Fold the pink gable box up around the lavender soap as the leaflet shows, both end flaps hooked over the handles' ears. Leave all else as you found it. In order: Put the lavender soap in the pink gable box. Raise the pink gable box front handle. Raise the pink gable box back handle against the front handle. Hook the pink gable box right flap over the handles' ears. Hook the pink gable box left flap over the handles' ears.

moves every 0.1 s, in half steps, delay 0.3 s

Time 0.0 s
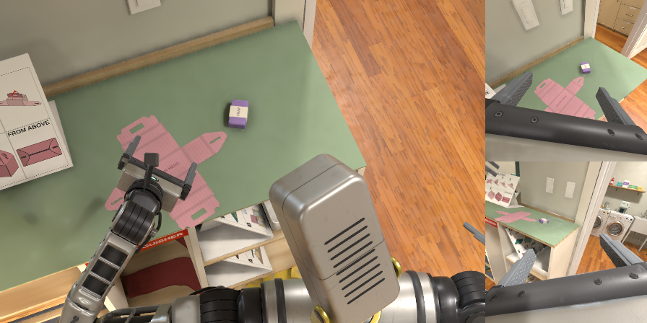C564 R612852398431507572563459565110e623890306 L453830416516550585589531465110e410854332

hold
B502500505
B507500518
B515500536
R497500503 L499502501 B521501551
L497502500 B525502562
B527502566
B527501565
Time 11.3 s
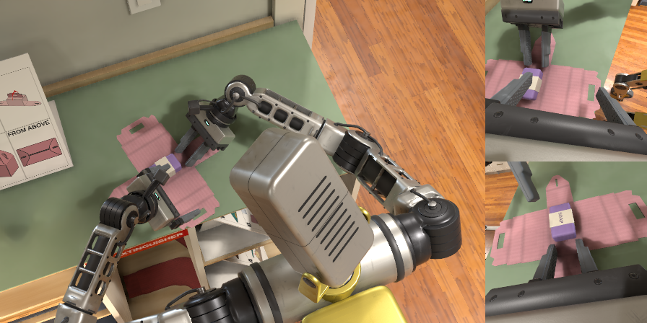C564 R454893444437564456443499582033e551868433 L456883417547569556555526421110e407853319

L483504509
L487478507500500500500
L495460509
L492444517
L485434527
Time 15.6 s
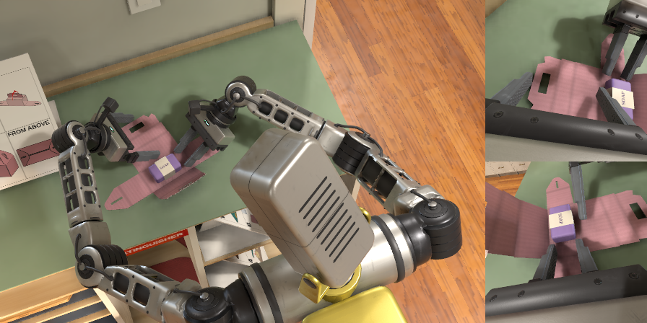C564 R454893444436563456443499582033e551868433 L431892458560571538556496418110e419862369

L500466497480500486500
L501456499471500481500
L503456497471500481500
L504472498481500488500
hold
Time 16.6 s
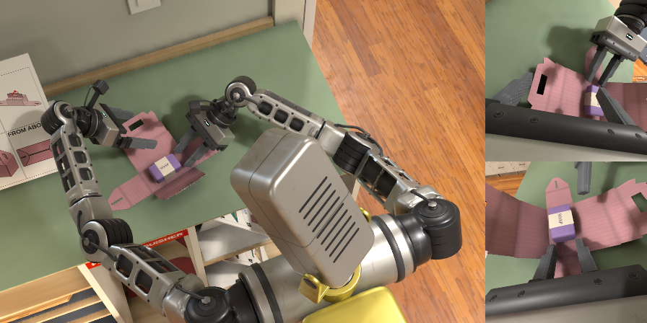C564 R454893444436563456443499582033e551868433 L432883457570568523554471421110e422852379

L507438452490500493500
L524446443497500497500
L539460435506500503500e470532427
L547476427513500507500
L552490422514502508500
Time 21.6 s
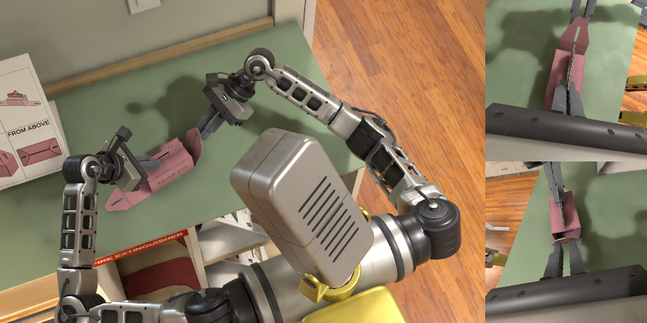C564 R463877450437564456443500582012e558863439 L441880435558571541557500418003e411863344

L500504500499500499500
hold
hold
R499500499 L503506497
R497500494 L504506496
L504506496
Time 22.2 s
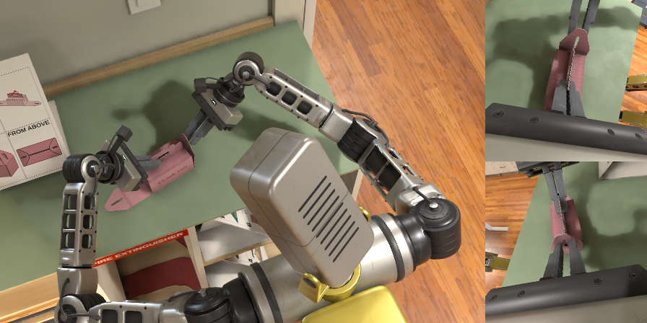C564 R459876447437565456443500582012e554862437 L441880435558571541557500418003e411863344

R499502499
hold
hold
R493500496
R487502490 L500506500
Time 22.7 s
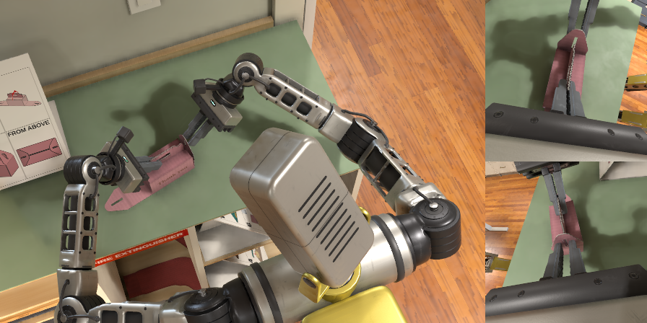C564 R459876446437565456443500582012e554862437 L442880434558571541557500418003e411863343

R486504489
R486506492
R487506493
R490504493
hold
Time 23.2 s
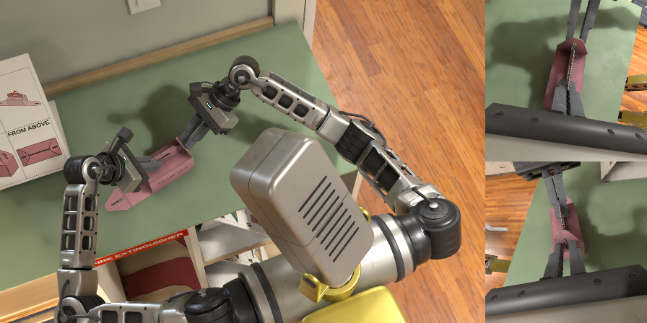C564 R457877444437565456443500582012e552862437 L442880434558571541557500418003e411863343

R497502497
hold
hold
hold
L500500500500500500500
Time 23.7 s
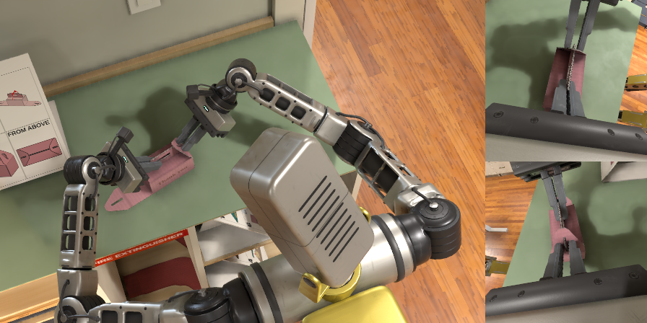C564 R455877444437565457443500582012e551862436 L442880434558571541557500418003e411863343

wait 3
L500500500500500500521
hold
L499502501
hold
hold
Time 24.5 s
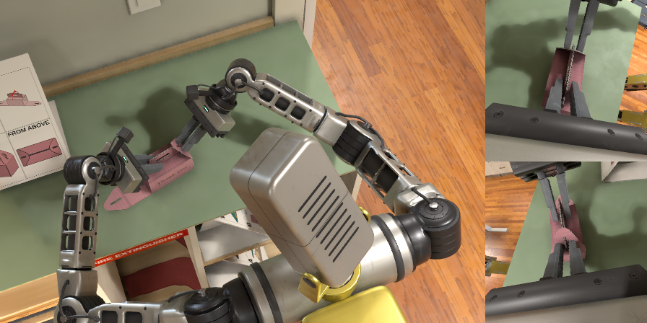C564 R455877443437565456443500582012e551862436 L442880434558571541557500418024e411863343

hold
R500478500500500497530 L483486489
R496454499503500494500 L461474474500500497500
R474446484505500494500 L437480456504500493500
R455460469505500494500 L419502443505500491488
R454490467504500493500 L411522440507500490500
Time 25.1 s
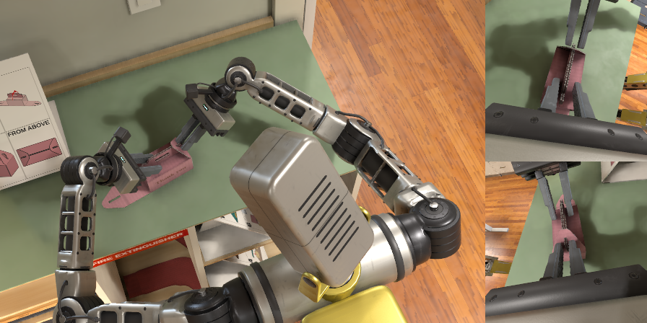C564 R455874444438565456443501582012e551862436 L439878433558571541557500418024e410863343

R463518476 L412532442507500490500
R474534484503500497500 L418542444507500490500
R483532489503500497460 L425548448507500490500
R491520495501500499460 L449554463505502491500
R499508499500500500467 L474552481503502494500
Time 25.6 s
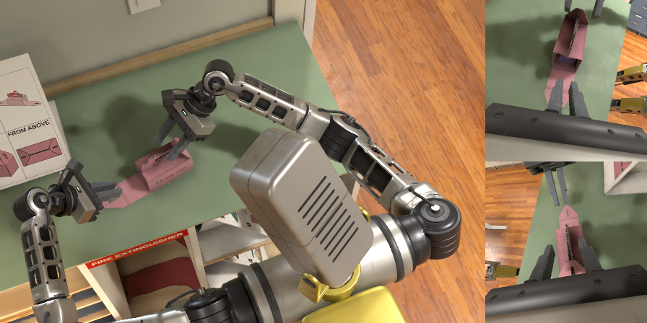C564 R445871437442570459443500582042e542854435 L418881418563563545558500418012e408858328

L494534495
L500512500500500500500
hold
hold
hold
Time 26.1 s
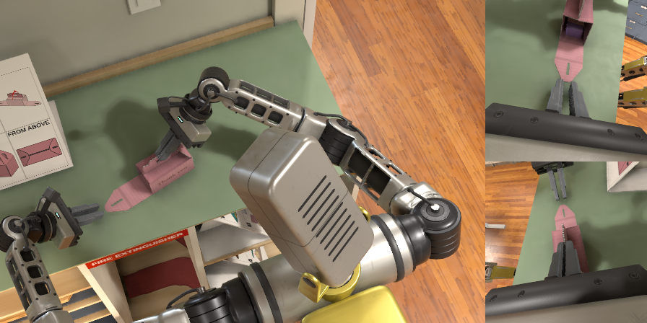C564 R444874436442571459443500582002e540855433 L409893411567558546557500418012e409860324

hold
hold
hold
L500498500
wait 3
R504494504496500507500
R510490507490500513500 L501500499
R513490510488500516500 L504500501
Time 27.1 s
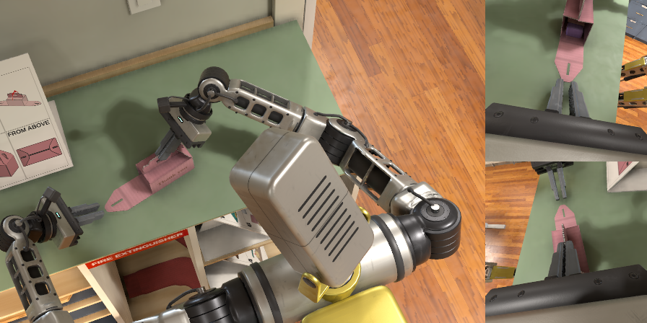C564 R444874436442571459443500582002e540855433 L409892411567558546557500418012e409860324

R510492507489500514500 L509500505
R507494504 L520498514
R503498500 L530494520
R497502497504500496500 L527484518
R493506496505500491500 L519472512
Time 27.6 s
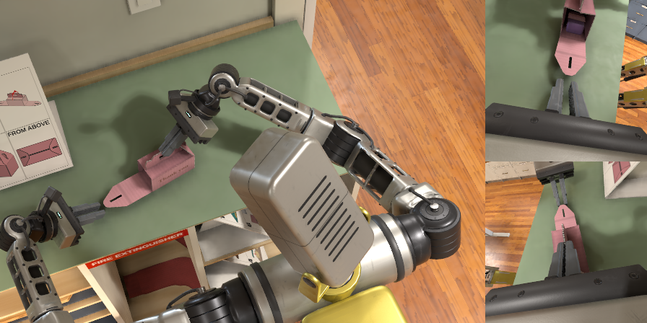C564 R446872437436562455443500582002e545859434 L409892412567558546557500418012e409860324

R488506492508500488500 L525456518500500503500
R488508492510500487500 L538446527497500506500
R493506496507500490500 L550448534495500509500
R497504497504500493500 L556456537493498507500
R499502499 L555470538496500504500
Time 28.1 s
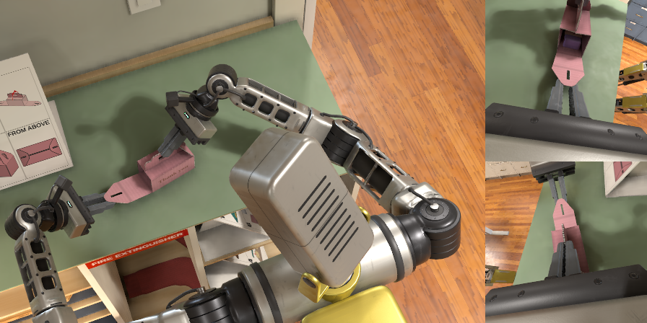C564 R445873436438566457443500582002e543857434 L416886416567558546557500418012e409860325

L552482535497500503500
L539492526
R500502500 L527498518
L517502514
L514506511
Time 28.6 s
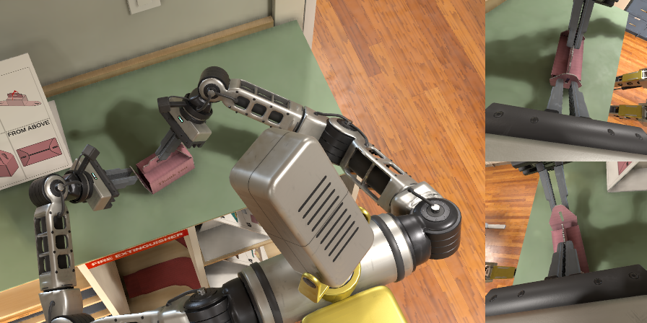C564 R444874436442571459443500582002e541855434 L430876426563564543557499418012e408859333

L510506507
L509506505
hold
hold
hold
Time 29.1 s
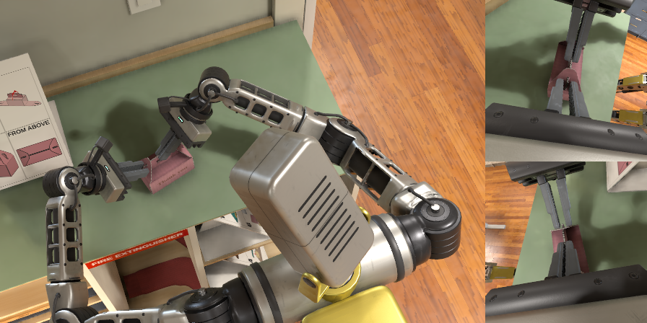C564 R444874436442571459443500582002e541855434 L435877429563564544557499418012e409861337

L496498496
R499502499500500500528 L490496493
L491496495
hold
hold
hold
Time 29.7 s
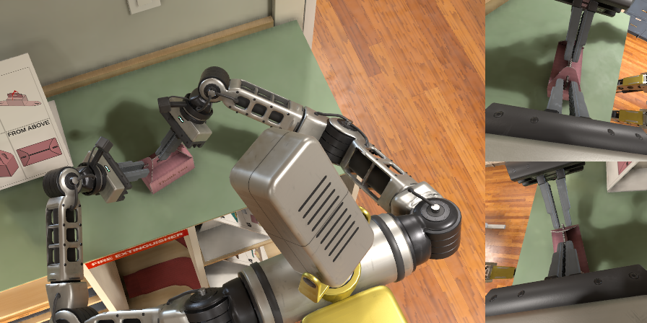C564 R444874436442571460443500582014e541855434 L435877429563564544557500418012e409861336

hold
R506474505 L486486489500500503518
R517450511500500500540 L471472478499500504540
R542438517500500500540 L461458463497500506540
R564442522500500500540e542496526 L459454450495500506540
R581450525500500500540e554506527 L462450442495500506540
